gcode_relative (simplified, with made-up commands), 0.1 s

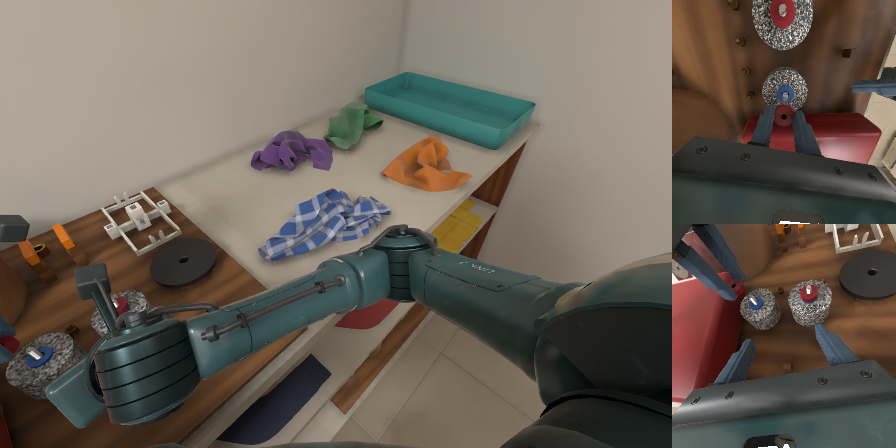R 400 127 947, 63 43 -65, 50 -86 -8, 84. L 461 235 969, -1 0 -100, -100 -8 1, 27. Base. Camera 104 -38 1329, 67 -34 -66, -46 -89 0

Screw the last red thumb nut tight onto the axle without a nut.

T1 G91 G1 X4.4 Y15.6 Z-7.2 A0.2 B-2.8 C0.8 S84.1
T2 G91 G1 X0.0 Y0.0 Z0.0 A0.0 B0.0 C0.0 S0.0
